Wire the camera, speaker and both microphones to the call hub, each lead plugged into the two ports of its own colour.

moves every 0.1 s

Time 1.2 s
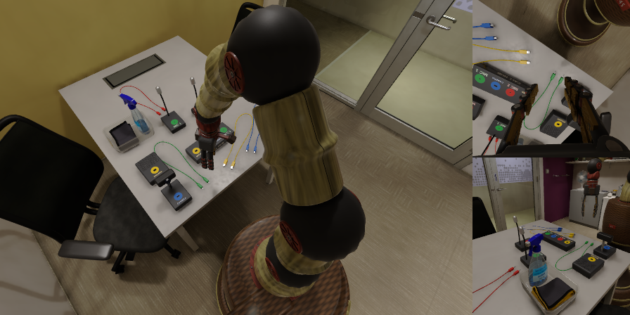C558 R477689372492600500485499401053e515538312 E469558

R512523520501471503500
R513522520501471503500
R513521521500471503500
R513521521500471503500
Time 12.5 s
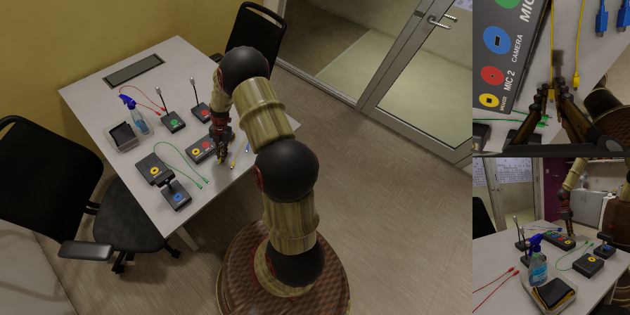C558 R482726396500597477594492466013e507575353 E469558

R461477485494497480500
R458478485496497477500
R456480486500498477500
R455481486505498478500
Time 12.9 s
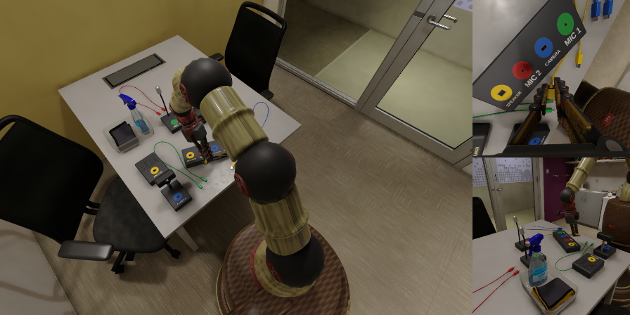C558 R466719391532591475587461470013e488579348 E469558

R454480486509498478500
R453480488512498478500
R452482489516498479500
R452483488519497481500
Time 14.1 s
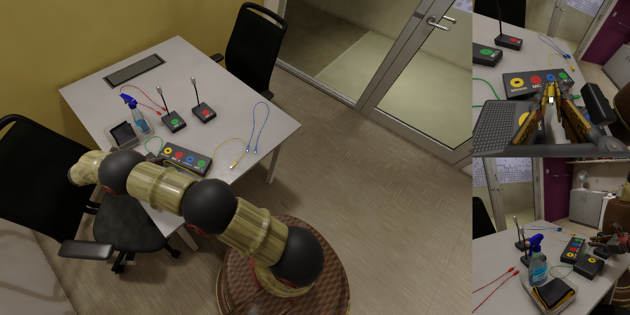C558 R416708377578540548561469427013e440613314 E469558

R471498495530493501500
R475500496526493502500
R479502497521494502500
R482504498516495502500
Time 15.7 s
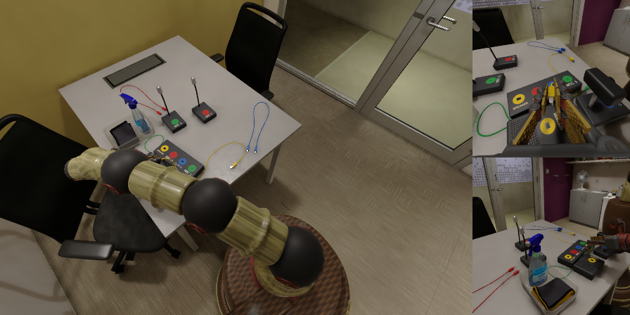C558 R417705379580546538543501410013e441614315 E469558

R530484505494521514500
R529486503495522514500
R528489501496523513500
R527490500498524512500
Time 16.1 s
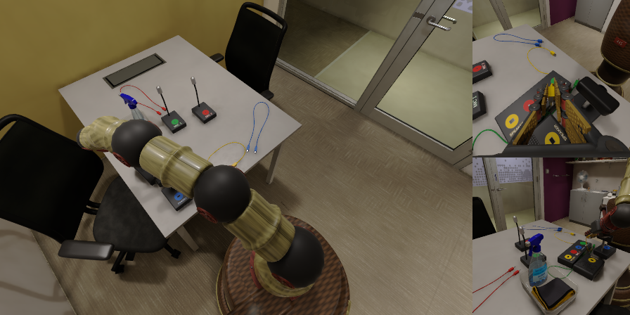C558 R429700380577564510512500401013e450600325 E469558

R525492499500524511500
R524493497500524511500
R524494496501524510500
R523495496502525508500
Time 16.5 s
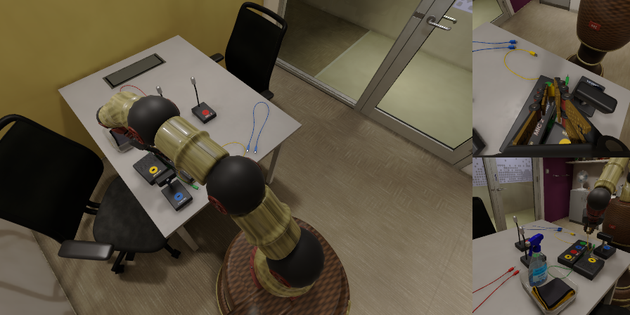C558 R438698379565575485477501403013e461590333 E469558

R523497496502525507500
R522499495502525506500
R521499495503525505500
R521500495503525504500
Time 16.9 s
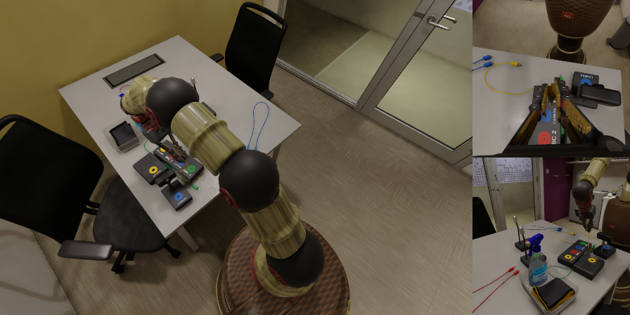C558 R446698377549580467443501418013e472582338 E469558

R520500496503525504500
R521502496502525503500
R520502497502525502500
R520504498501526501500
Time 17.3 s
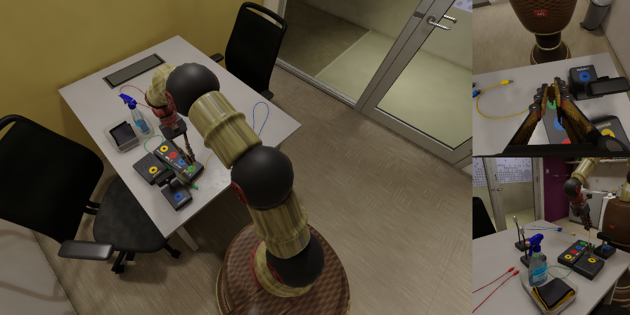C558 R453700376533583455419501441013e482577342 E469558

R520504499501526501500
R520505500500525500500
R520505501499525500500
R520506503498525500500
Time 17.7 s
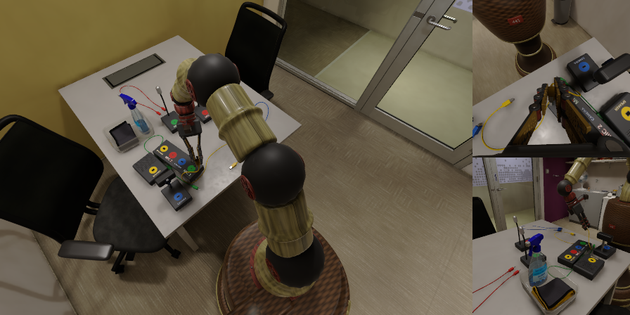C558 R462703376511583445402501481013e493575346 E469558

R520507505497525500500
R520508506496525500500
R520509508495525500500
R520510511495525501500
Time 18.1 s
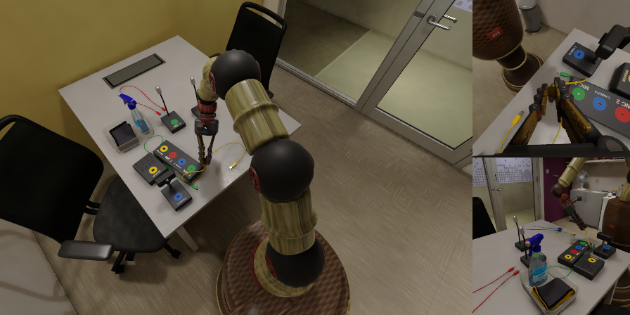C558 R470707380489579439402501518013e504577353 E469558

R519511512494524502500
R519512514493524503500
R519514516492524503500
R520518518492523505500
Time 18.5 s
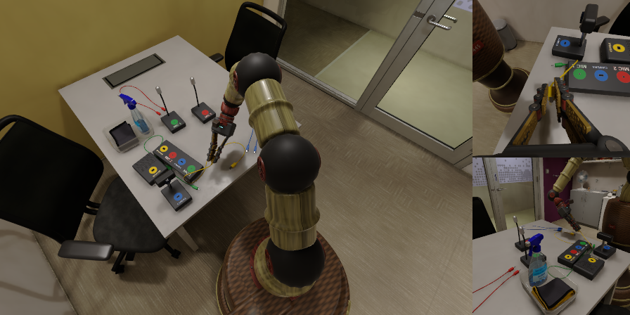C558 R477712386467572439412501548013e516584361 E469558

R520522518492522506500
R518524516493519506500
R516523514495514505500
R513519511496510503500
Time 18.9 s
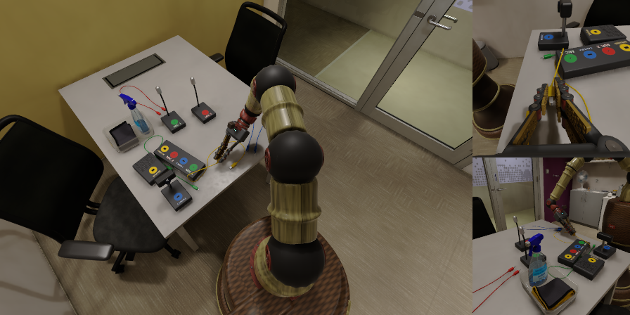C558 R484724393443559444430501572013e529597369 E469558

R510516508498507502500
R507512506499504501500
R507509504500502501500
R506505504501501500500
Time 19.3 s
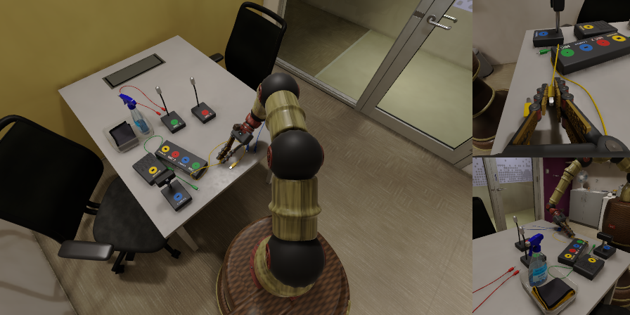C558 R486729396437555446435501576013e533605372 E469558

R503503502500501500500
R502501501
hold
hold
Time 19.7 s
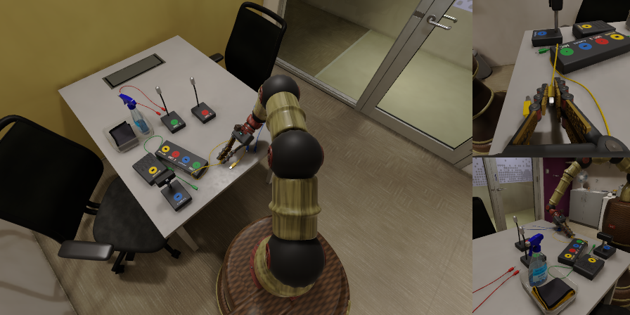C558 R486730396436554446436501577013e534607372 E469558

hold
R502499500502499498517
R502500500
R502500500501499499500
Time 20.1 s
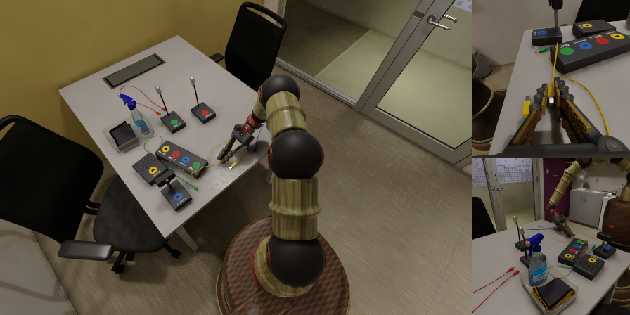C558 R486730396436555446436501577013e534607372 E469558

hold
hold
hold
hold
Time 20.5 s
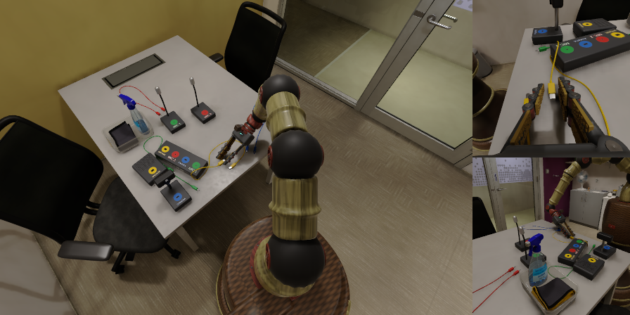C558 R487731396437555446436501576030e533607372 E469558

hold
R499498498
hold
hold
R500491499500500500540
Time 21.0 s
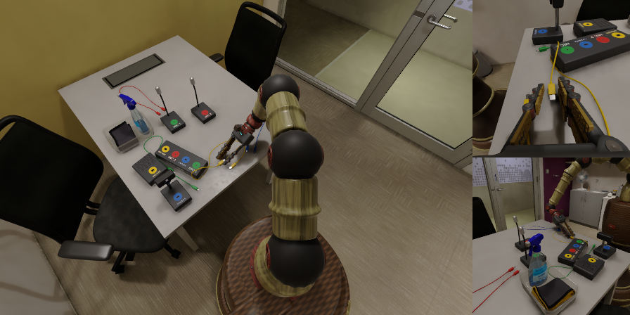C558 R487731396437556446435501576030e533607372 E469558

R499482499500500500540
R500471499501500500540
R500463499500500498540
R499455500497502492540
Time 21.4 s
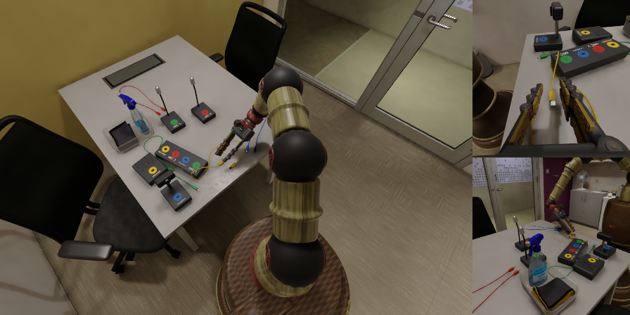C558 R487720396437556446436501577040e533597369 E469558

R497453501494503485540
R494461502492504478540
R491472501492506474540
R489479500494508473540
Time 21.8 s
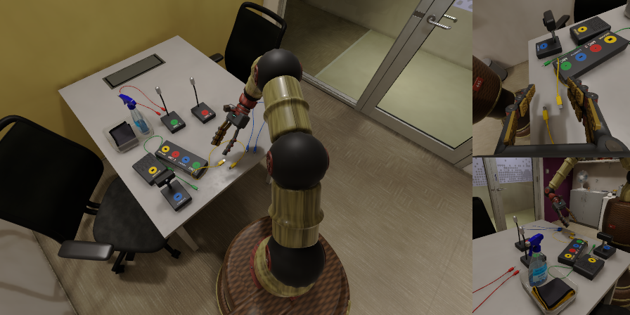C558 R485705397449566444443523579070e527582363 E469558

R487481499496510473540
R485481499499511473540
R482482498501512474500
R478484497504514475500
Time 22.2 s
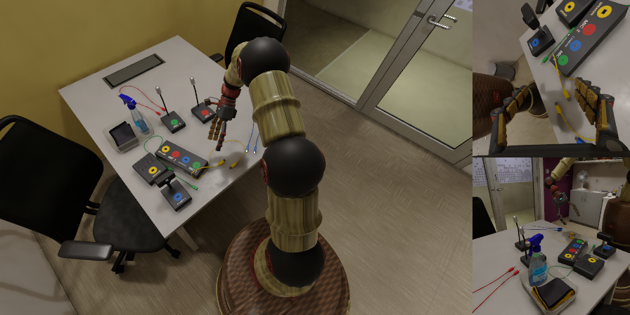C558 R478697397473581448474545585103e517571355 E469558

R475486496506515476500
R472487495508517478500
R470489495510518480500
R468492494513519482500
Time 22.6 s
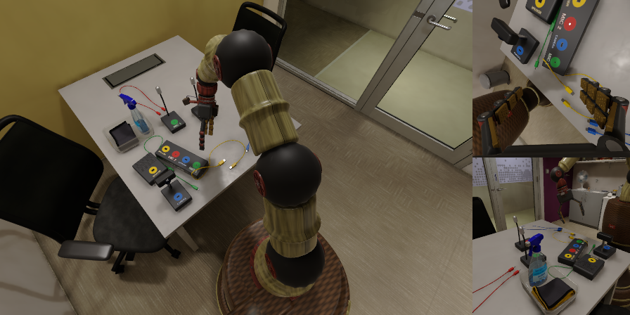C558 R467692395491592463511538592118e506562345 E469558

R466496493514520485500
R466501492516521489500
R466507492516522492500
R464517491516521496500
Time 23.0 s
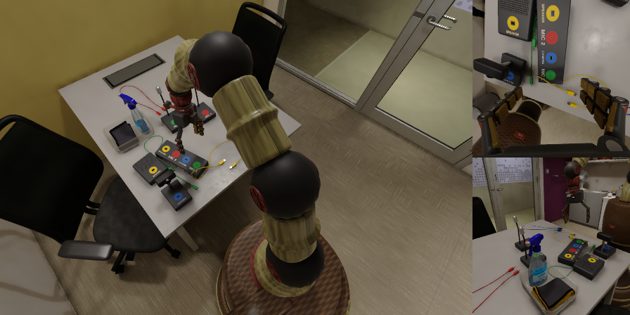C558 R452693393501599486545512589118e497557335 E469558

R465529491514518500500
R473536493509511501500
R483538496504505501500
R492535498
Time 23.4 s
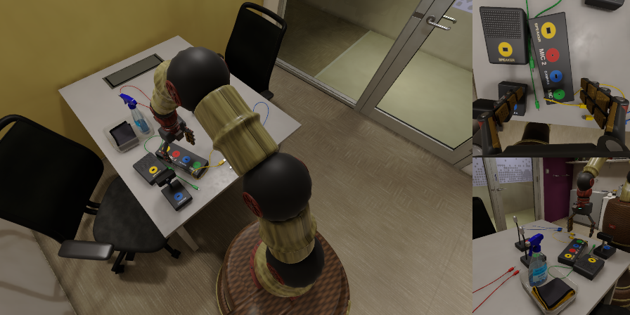C558 R440708390501600500560500580118e488564333 E469558

R497528499
R501517500
R502509499
R501503500
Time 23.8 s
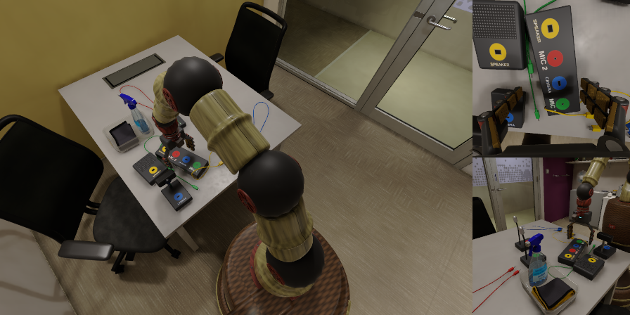C558 R439717389500600500560500580118e485569335 E469558

hold
hold
hold
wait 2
R503498499
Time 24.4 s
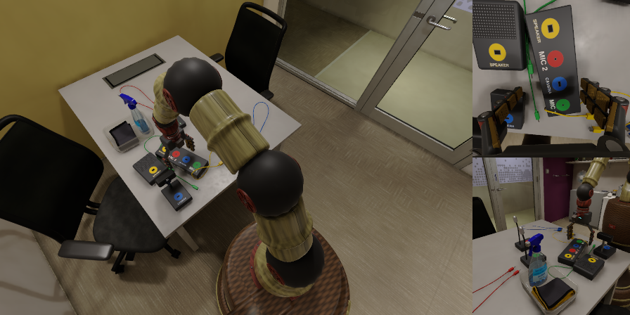C558 R439717389500600500560500580118e484570336 E469558

R503498500
hold
hold
hold
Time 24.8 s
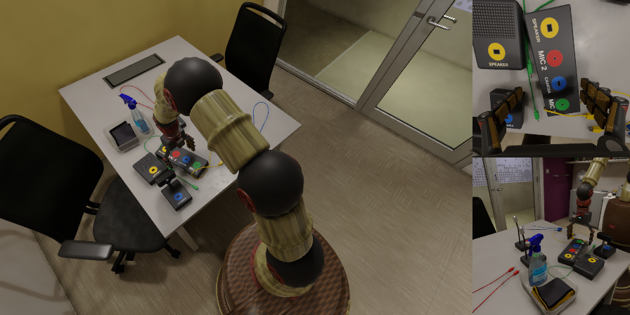C558 R439717389500600500560500580118e485570336 E469558

R501502502500498500500
R500505506500495500500
R500507511500493500500
R499509514500491501500
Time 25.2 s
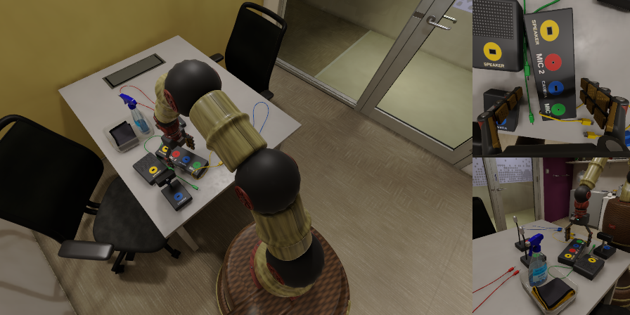C558 R438720393500600500554500584118e484572338 E469558

R499516511500493501500
R500522505500496500500
R501520501
R501514499
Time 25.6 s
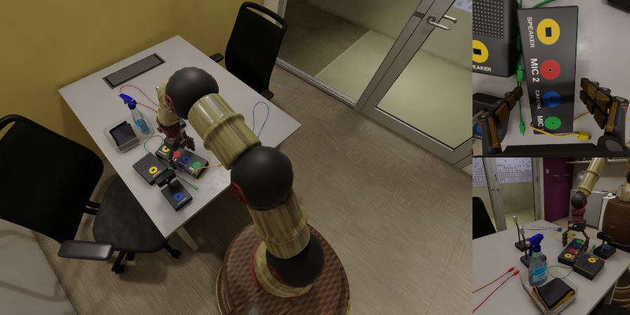C558 R438729395500600499549501587118e482579342 E469558

R501508499
R501504499
hold
hold
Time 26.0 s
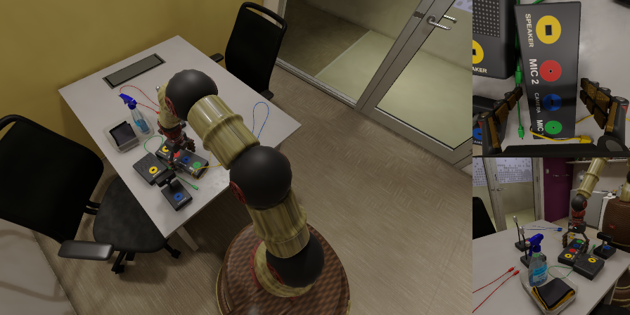C558 R438731395500600500549500587118e481581343 E469558

hold
R501498500500500500468
hold
hold
hold
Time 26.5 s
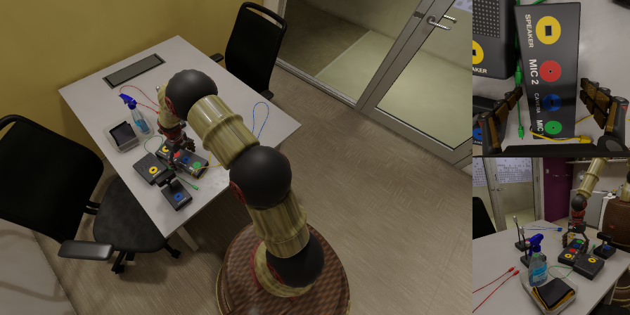C558 R438731395500600500549500587116e481581343 E469558

hold
hold
hold
hold
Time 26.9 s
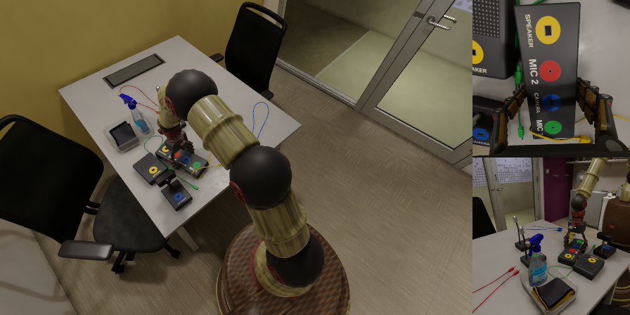C558 R438731395500600500549500587096e481581343 E469558

hold
hold
hold
hold
R502496499
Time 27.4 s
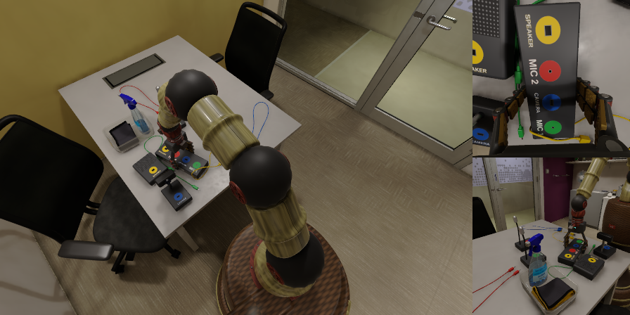C558 R438731395500600500549500587096e481581343 E469558

R502494500
R502490501
R502486503
R500482507
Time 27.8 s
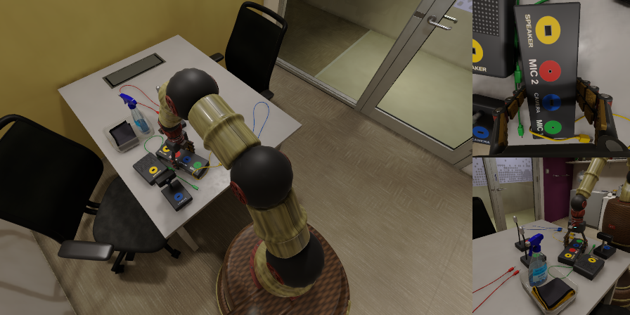C558 R440730395501600499549501587096e482580342 E469558

R495479512
R490479517
R489476518
R489480518
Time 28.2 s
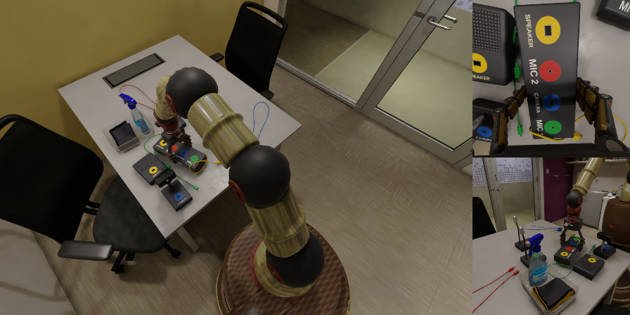C558 R435725401501600499549501587096e482581343 E469558

R490486516
R494492511
R497492507
hold
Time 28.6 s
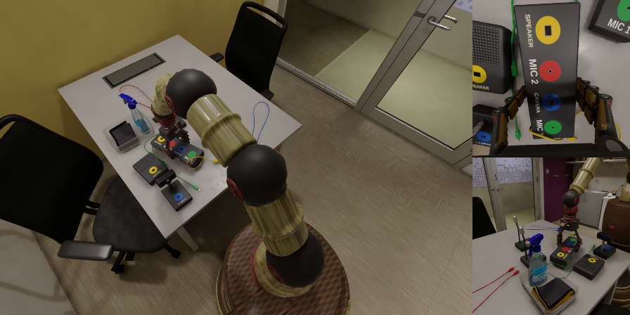C558 R433725405501600499549501587096e481583344 E469558

R501490500501500502500
R501491500
hold
hold
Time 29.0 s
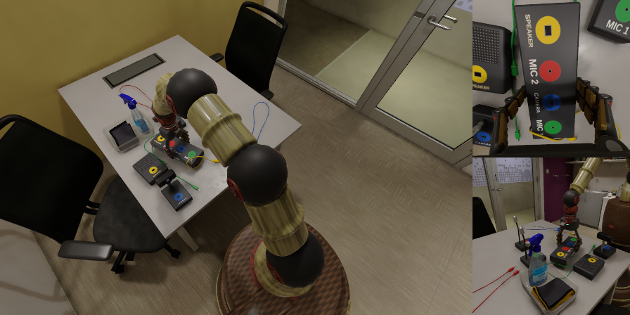C558 R432724405500600499549501587096e481583345 E469558

hold
hold
R500491499
hold
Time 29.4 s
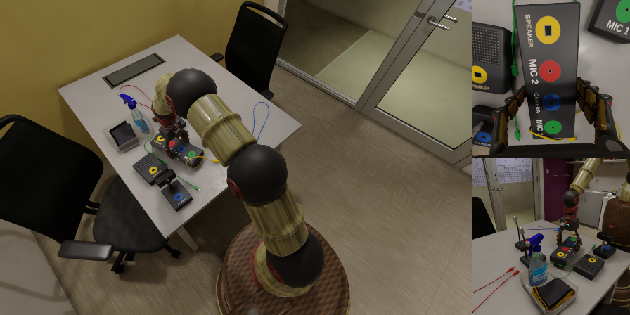C558 R432724405500600499549501587096e481583344 E469558

hold
hold
hold
hold
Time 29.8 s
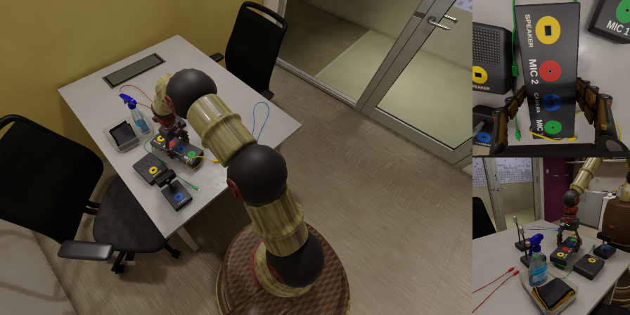C558 R432724405500600499549501587096e481583344 E469558

R502490500502500503500
R503487501503498505500
R504484501504496508500
R503483501505496509500
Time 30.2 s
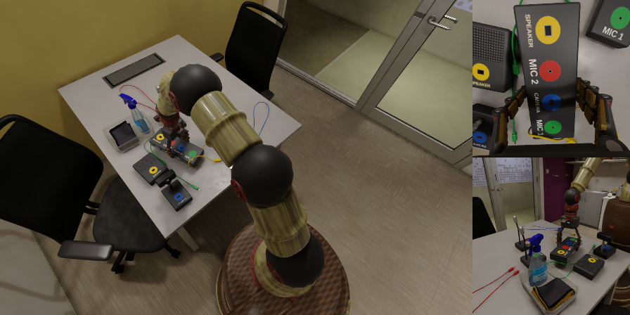C558 R433723406493600503546501589096e484579343 E469558

R504482501505495511500
R504481501505494512500
R505480502505495512500
R505481502505495512500
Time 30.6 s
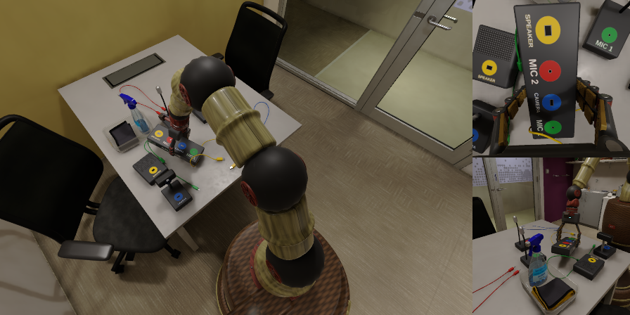C558 R434718407474596510537501593096e491573341 E469558

R505482503505495513500
R504483503505495513500
R505482502504495513500
R505483501504495514500
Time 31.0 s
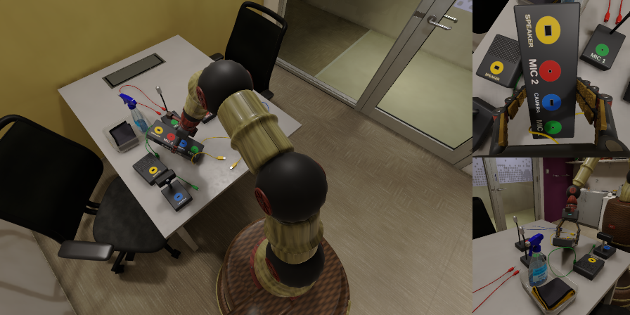C558 R434714408457590513530500595096e500573338 E469558

R505483502504496514500
R504483502504496514500
R503484502503496513500
R503486502502496511500
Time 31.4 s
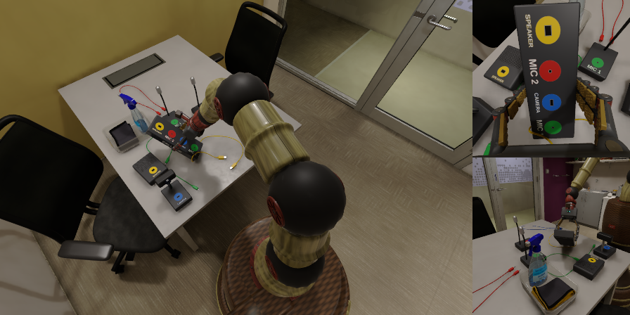C558 R435710410438577514523500597096e508578335 E469558

R503488501502497509500
R502488501502498508500
R503489500501499506500
R503491499501499504500
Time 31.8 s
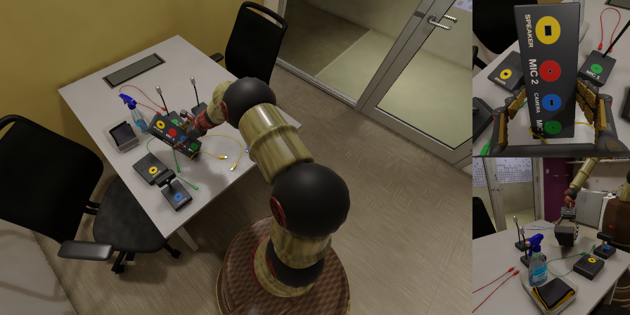C558 R436708410432572514520500598096e511580335 E469558

R502492499e500510502
R502493499500500502500
Re499509502
hold
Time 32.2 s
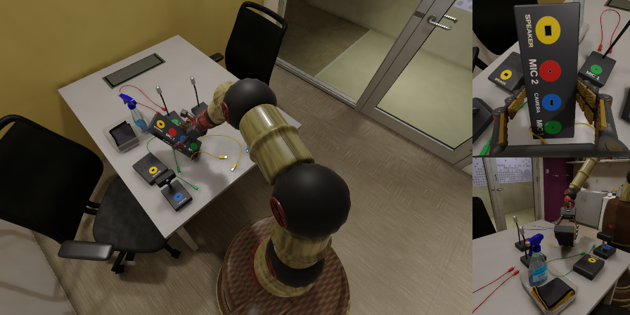C558 R436708410431571513519500598096e512581335 E469558

hold
hold
R502491499501499504500
R503491499501499507500
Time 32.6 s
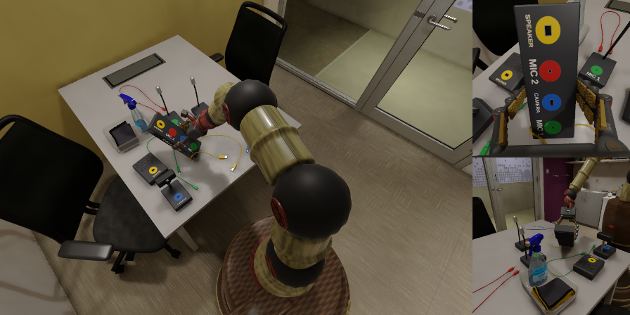C558 R435708410430570513519500598096e512582335 E469558

R504490500502498510500
R505489500502498512500
R505488499502497513500
R505489499502497514500
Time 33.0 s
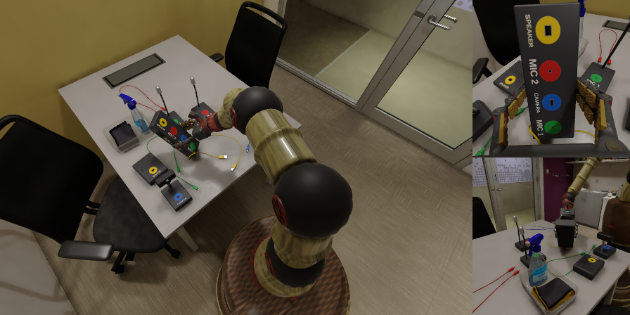C558 R436706410418556512514500599096e516587336 E469558

R504489499502497515500
R504490499502497515500
R503490499502497515500
R503490500501497515500
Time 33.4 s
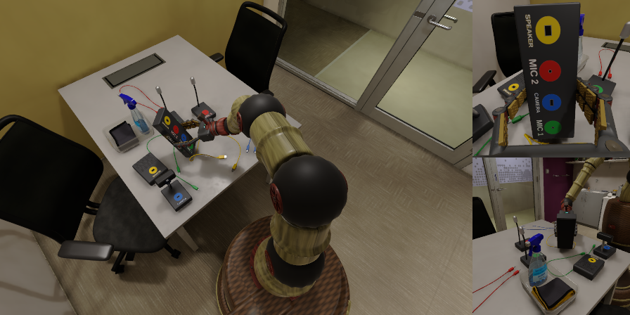C558 R437704411407537509510500600096e519595339 E469558

R503491499501497514500
R503492499501498513500
R503492498500498510500
R502492498500499508500
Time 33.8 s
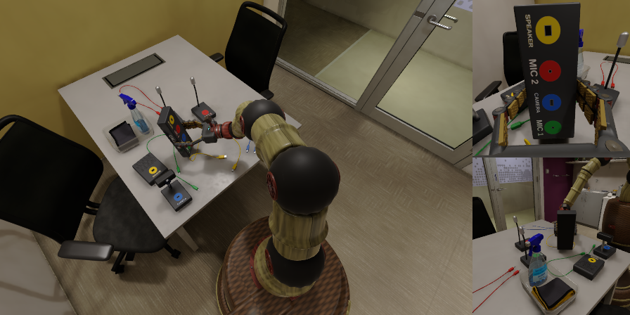C558 R438703410403523506506500600096e521603343 E469558

R501492499501499506500
R501494499500499504500
Re499508500
R501494499
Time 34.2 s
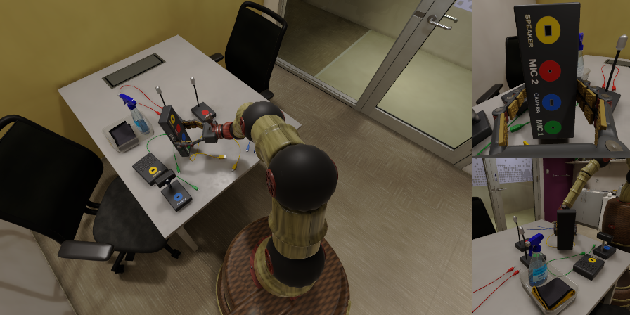C558 R438702411402518505505501600096e521606344 E469558

hold
hold
R502488500501499499500
R504481500500497496500
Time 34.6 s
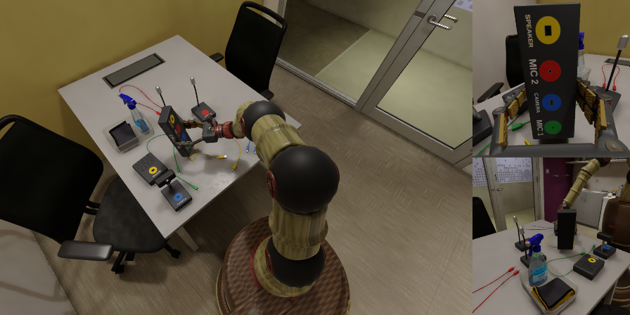C559 R438701410402521504504501600096e522605344 E469558

R508472501500495493500
R511469500500493490500
R517469501501491486500
R522470503502489483500
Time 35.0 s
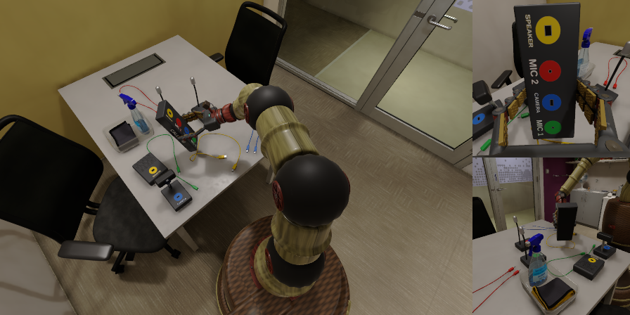C558 R444691411409541493493501600096e523591342 E469558

R527476504503487483500
R530483504503487483500e502486505
R533491503504487483500e500495508
R534493503505486483500
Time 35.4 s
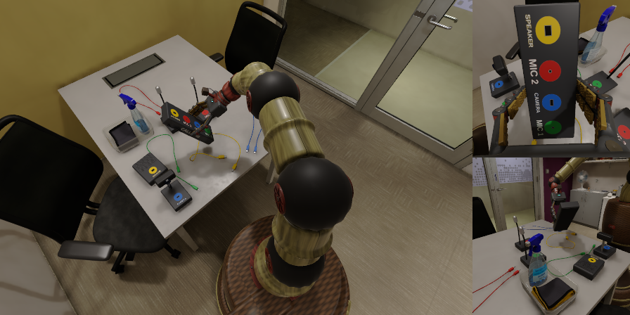C558 R454687412425563480475501597096e524582341 E469558

R535496502506486483500
R535498502507487484500
R535499502508486484500
R535498502508486484500
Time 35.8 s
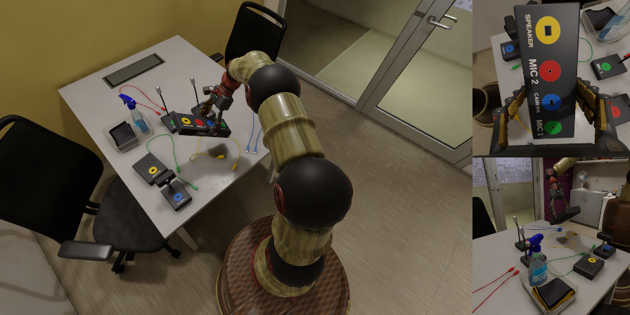C558 R469689413450583475456500590096e523577341 E469558

R534498502509486485500
R534499501510486485500
R534499500511486485500
R533498499511486486500
